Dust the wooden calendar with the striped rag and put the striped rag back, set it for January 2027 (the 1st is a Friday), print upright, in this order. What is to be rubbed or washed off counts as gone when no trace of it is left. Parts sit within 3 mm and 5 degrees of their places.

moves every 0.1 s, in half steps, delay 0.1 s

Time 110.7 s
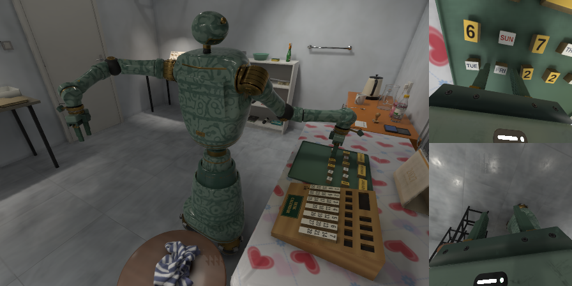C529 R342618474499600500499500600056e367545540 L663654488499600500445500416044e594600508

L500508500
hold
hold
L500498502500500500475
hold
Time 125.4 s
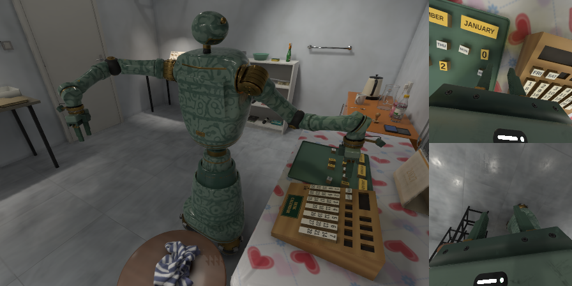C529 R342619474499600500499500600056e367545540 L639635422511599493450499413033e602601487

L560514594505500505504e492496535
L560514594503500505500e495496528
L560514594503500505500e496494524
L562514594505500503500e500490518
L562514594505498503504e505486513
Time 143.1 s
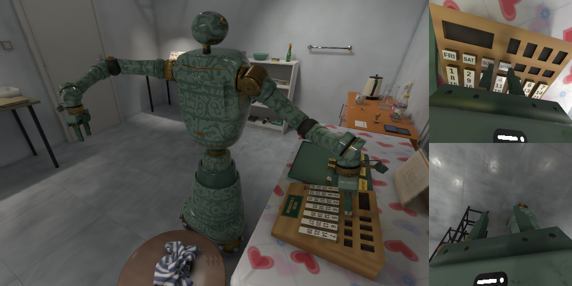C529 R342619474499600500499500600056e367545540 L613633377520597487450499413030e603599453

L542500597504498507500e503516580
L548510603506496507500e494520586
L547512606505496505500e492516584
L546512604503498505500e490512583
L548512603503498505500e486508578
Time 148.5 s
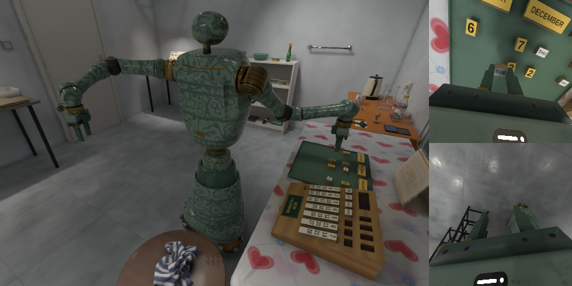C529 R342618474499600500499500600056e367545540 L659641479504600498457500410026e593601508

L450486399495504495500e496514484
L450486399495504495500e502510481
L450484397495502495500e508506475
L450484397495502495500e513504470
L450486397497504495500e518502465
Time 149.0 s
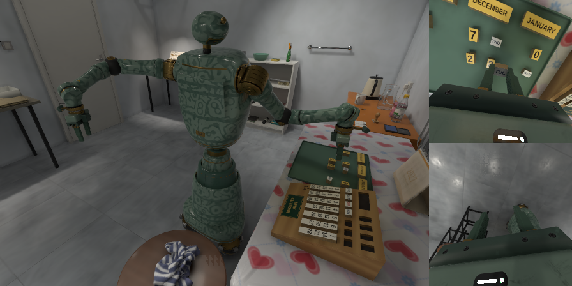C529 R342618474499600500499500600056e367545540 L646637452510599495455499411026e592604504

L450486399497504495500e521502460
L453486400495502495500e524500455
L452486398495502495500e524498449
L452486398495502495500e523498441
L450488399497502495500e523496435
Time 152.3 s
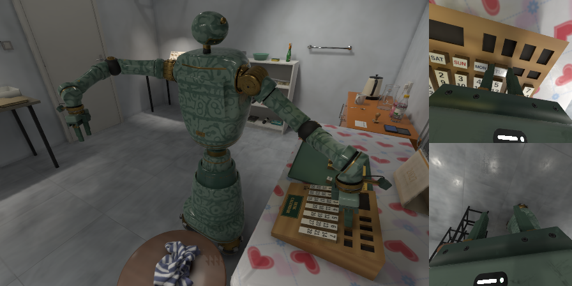C529 R342619474499600500499500600056e367545540 L607640364520597488450500413026e599597442

hold
L500500500
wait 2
L500500500500500500510
L500500500500500500504
hold
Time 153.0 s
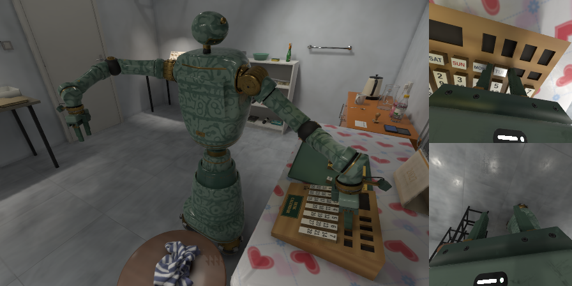C529 R342619474499600500499500600056e367545540 L607640363520597488450499413036e599597442

hold
hold
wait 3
L497484503
L494468510
L500456533
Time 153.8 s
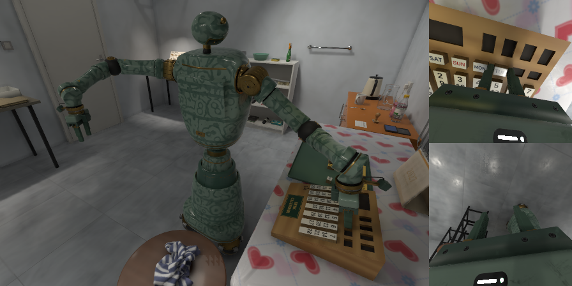C529 R342619474499600500499500600056e367545540 L607639364520597488450500413030e599597442

L508458558500502502500
L520478582503504503500
L532500595505502505500
L538512604505502505500e504528592
L539514608503502505500e497528596
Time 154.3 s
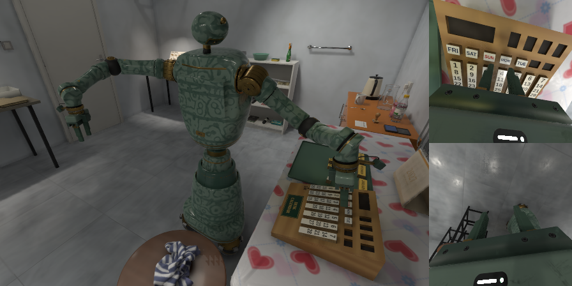C529 R342619474499600500499500600056e367545540 L610632380518598488448499414030e604598456

L538514606505502505500e492520595
L538514604505504505500e489514589
L538516606506504507500e484512586
L538518606506504507506e481510581
L540522603509506510500e479506573
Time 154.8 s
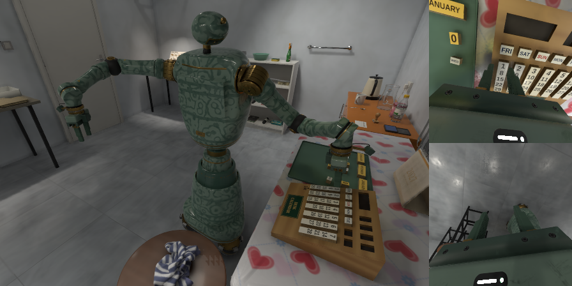C529 R342619474499600500499500600056e367545540 L620635408513599490446499416030e601604480

L541528601511508512509e480502561
L541534591512510514500e482500546
L536540580512508516500e487502530
L523540550507506511500
L510534522503502503500
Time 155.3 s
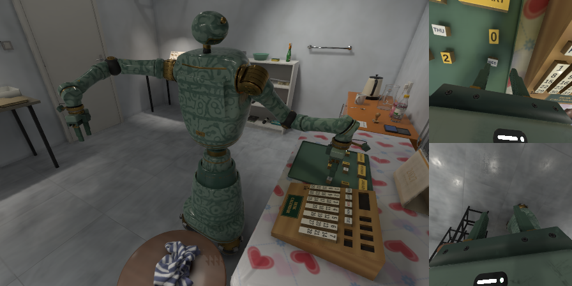C529 R342619474499600500499500600056e367545540 L631643433501600498440499420043e596605495

L503522505
L500512502
hold
hold
hold
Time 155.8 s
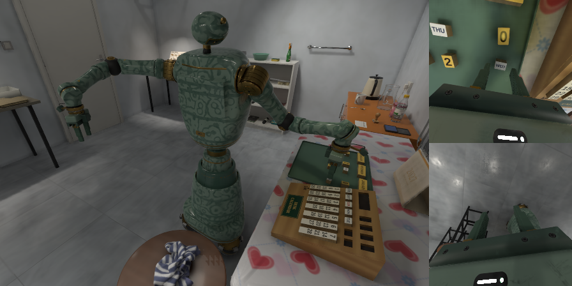C529 R342619474499600500499500600056e367545540 L632649436499600499439499421043e593608495

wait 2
L500514500
L500528500
L500532500e479522489
L500528502
L500518502
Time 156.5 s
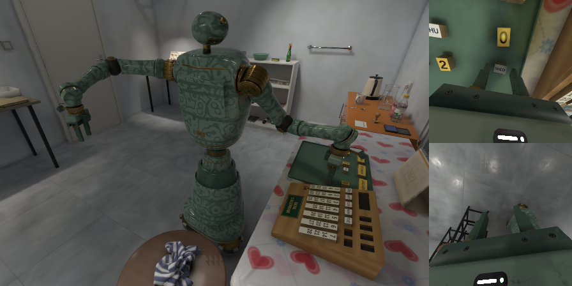C529 R342619474499600500499500600056e367545540 L632654436499600499439499421043e591611494

hold
hold
L500500500500500500476
hold
hold
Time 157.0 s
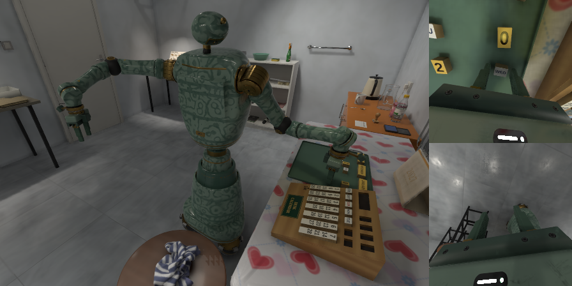C529 R342619474499600500499500600056e367545540 L632656436499600499439499421028e589612493

hold
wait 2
L500484500500500500490
L497464497
L493440487497498497500
L487426470494496493500e532470504
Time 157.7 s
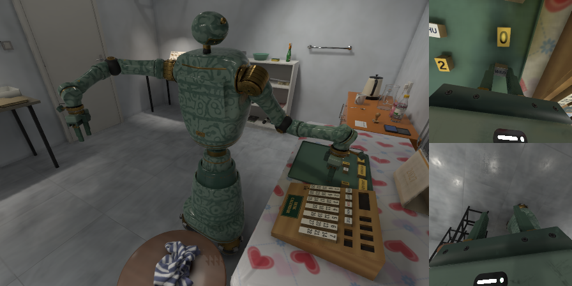C529 R342619474499600500499500600056e367545540 L632652436499600499439499421026e591610494

L474430443490492486500e528478487
L464442420487488482500e523488470
L461456407487488482500e523494453
L459468401490492486500e524494437
L459478401494494491500e523490426
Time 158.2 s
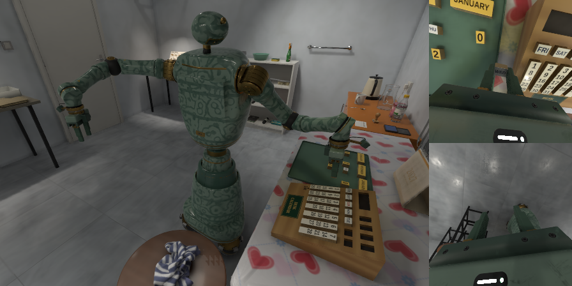C529 R342619474499600500499500600056e367545540 L624636419513599492446500416026e598605489

L459484401495496495500e521488419
L460488397495498497500e517486411
L460490397e511484409
L461490398498500499500e504482406
L461492398495498497500e495480406
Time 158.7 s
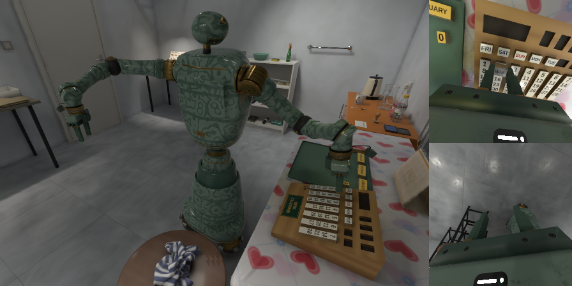C529 R342619474499600500499500600056e367545540 L613632392518598489448500414026e604601466

L460494397e489478406
L460494397498500499500e485472407
L463500400498500499500e480470410
L467504409496498499500e475474422
L483516438496500499500
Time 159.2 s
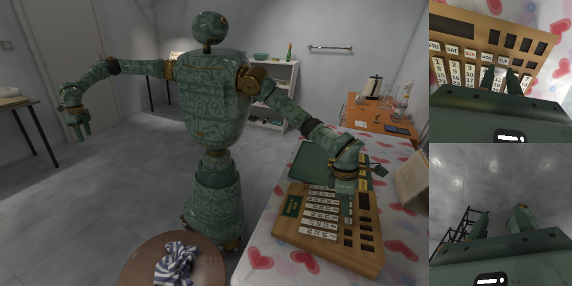C529 R342619474499600500499500600056e367545540 L603631364521597488450501414026e601593440

L497526470
L504526491
L504518499
L502510500
L500504500
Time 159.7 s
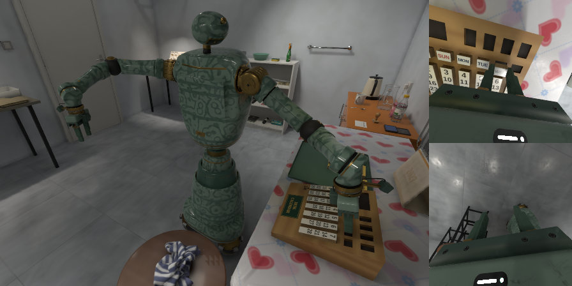C529 R342619474499600500499500600056e367545540 L601636355522597487450499413026e598593434

hold
hold
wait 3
L500502500
L502506500500500502500
L502508500
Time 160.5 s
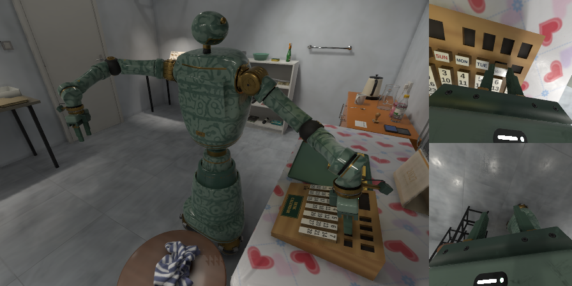C529 R342619474499600500499500600056e367545540 L601637355522597487450499414026e597593434

L502508500
L504508499
L504510499
L502510500
hold
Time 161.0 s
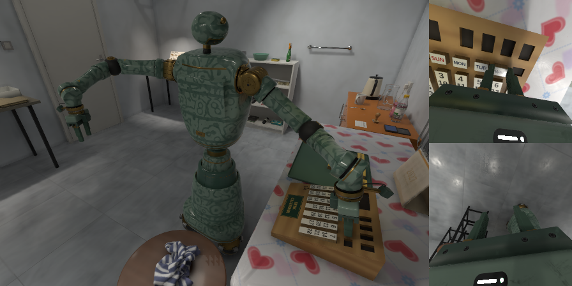C529 R342619474499600500499500600056e367545540 L602640355521597487450499414026e597593434

L500502500
hold
hold
L500500500500500502510
L500500500500500502504
hold
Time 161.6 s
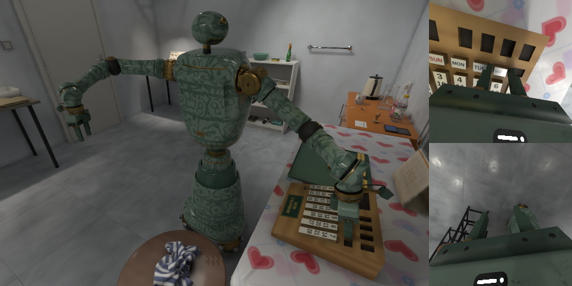C529 R342619474499600500499500600056e367545540 L602640355520597487450499413036e597594434

hold
hold
hold
L497482503
L496466509
L506458532
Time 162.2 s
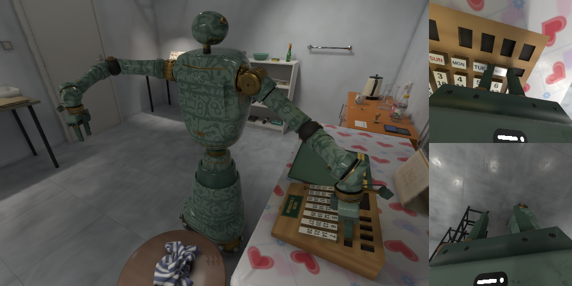C529 R342619474499600500499500600056e367545540 L602639355520597487450499413030e597593434

L518458557502500501500
L536476580503500503500
L552494592503500503500
L559506599505500505500e513530585
L559506599505502505500e506528583
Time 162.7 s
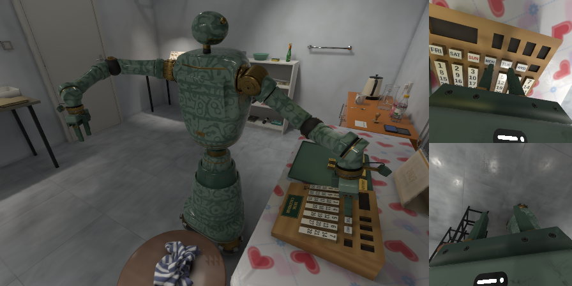C529 R342619474499600500499500600056e367545540 L608631371519597488450499414030e603595448

L557506597505502503500e506522581
L557508597505500503500e504516582
L559508599505500505500e499514579
L559510599e493512574
L559512597505500505500e491510570
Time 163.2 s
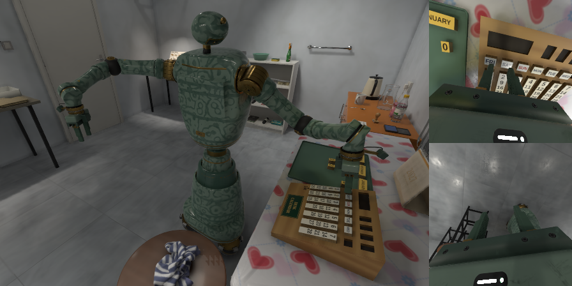C529 R342619474499600500499500600056e367545540 L624633397514599490448499414030e604601470

L558512595505500505504e489506563
L561514596506502507500e489504556
L561516596506502507503e490502550
L560518592506500507500e492500541
L560520592506500507503e494498532
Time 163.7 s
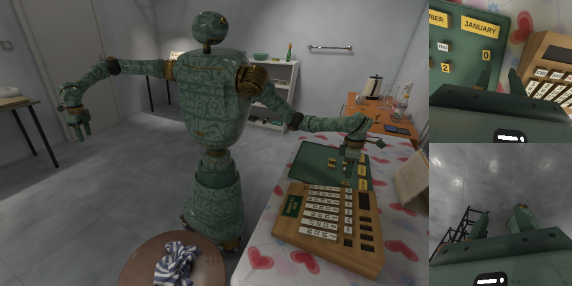C529 R342619474499600500499500600056e367545540 L640636423509599494447499415037e601603486

L560522592506502509500e496496526
L560522592506502509503e498494519
L559524589506502507500e503492512
L553528580505502505500e504492509
L536532553505500503500e502500500
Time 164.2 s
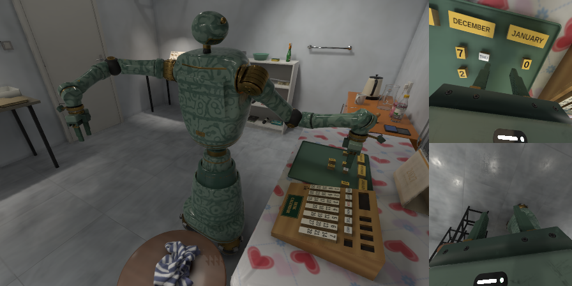C529 R342618474499600500499500600056e367545540 L656642447501600498446499416043e600602492

L516532523
L505524505
L500512500
L500504498
hold
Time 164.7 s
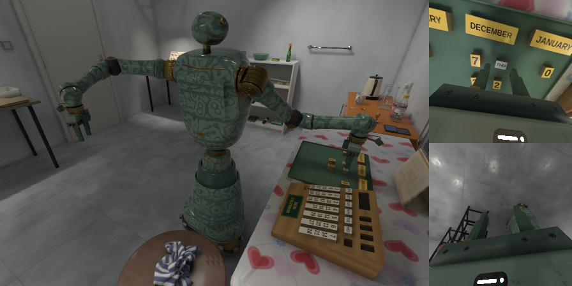C529 R342619474499600500499500600056e366545540 L661649454499600500446499416043e600602492

hold
hold
hold
L500514500
L501528498
L500532498
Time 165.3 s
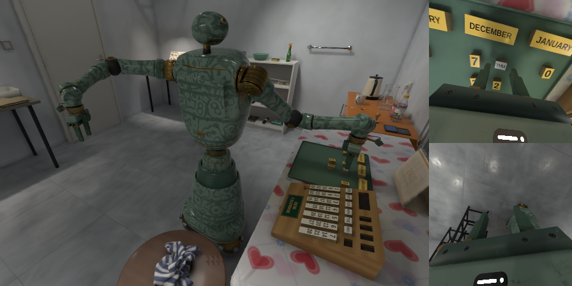C529 R342619474499600500499500600056e366545540 L661650454500600500446500416043e600603492

L500528500
L500518502
L500508500498500500500
hold
hold
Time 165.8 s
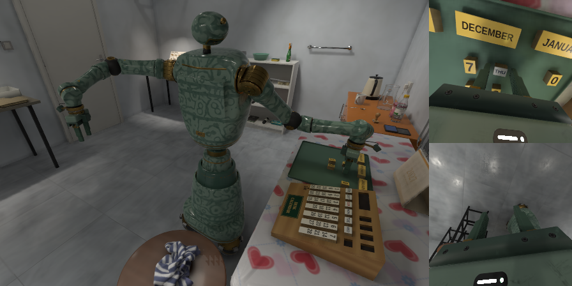C529 R342619474499600500499500600056e366545540 L661656454499600500446499416043e599604490

L500498500500500500476
hold
hold
hold
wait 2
L500484502500500500490
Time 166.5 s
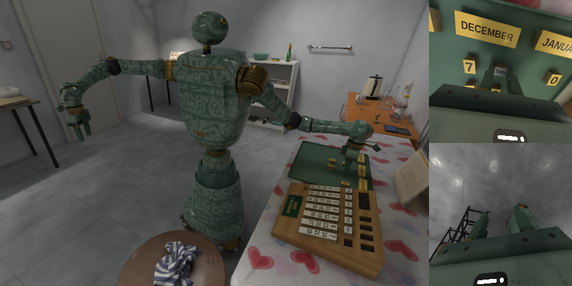C529 R342619474499600500499500600056e366545540 L661656454499600499446499416026e599604490

L500464498
L489442482500500498500e505492505
L474432463497500497500e503494503
L459442440496498493500
L447460420494498491500
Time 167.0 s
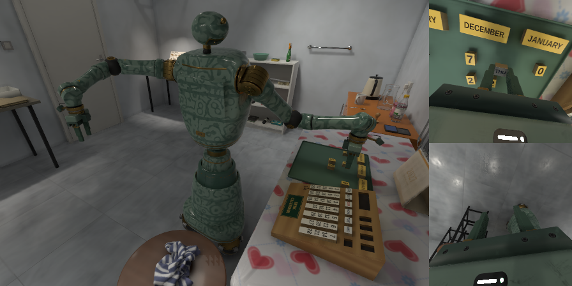C529 R342618474499600500499500600056e367545540 L658645450501600498446499416026e599603492

L441470411494498491500e498508484
L438470408494498491500e503506477
L438472408492498492500e505502472
L440474408492498492500e508500467
L442478407494498491500e512498458
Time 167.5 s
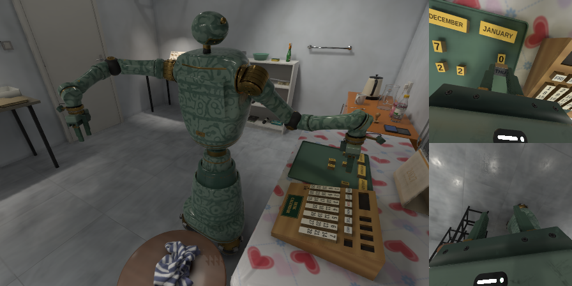C529 R342619474499600500499500600056e367545540 L643636427510599494448500415026e600604488

L442482405494498493500e512496450
L439484404495500495500e512492441
L442486407495500497500e513488435
L442490405497500497500e511488429
L442494405498500499500e508486422
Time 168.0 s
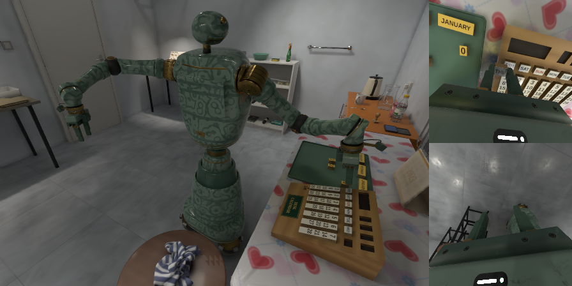C529 R342618474499600500499500600056e367545540 L627631402517598490449500414026e603602474

L442496405498500499500e501484421
L444496405496500499500e496482417
L443496403496500499500e492478416
L443498403498500499500e487474415
L441498403498500499500e482470412
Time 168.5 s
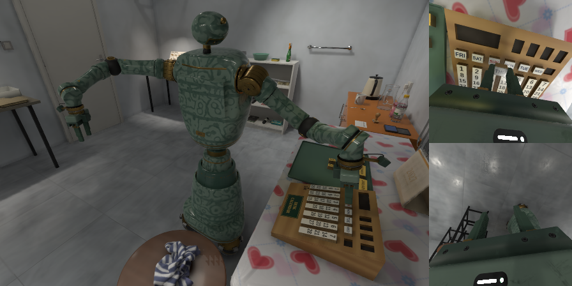C529 R342619474499600500499500600056e367545540 L612630376519598489450500414026e604597451

L444500407496500499500e475470416
L446502406496500499500e467470417
L454506413e459476424
L473518441498500499500e465492451
L491528471
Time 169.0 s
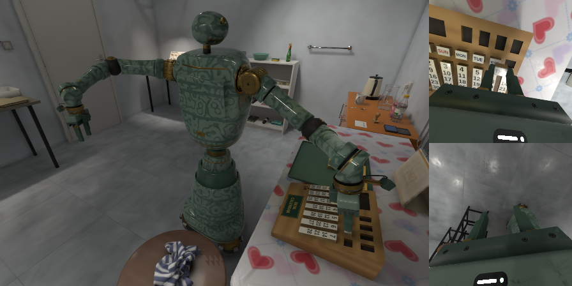C529 R342619474499600500499500600056e367545540 L597631351521597488450500413026e596589428

L500526492
L501518498
L502510500
L502504500
hold
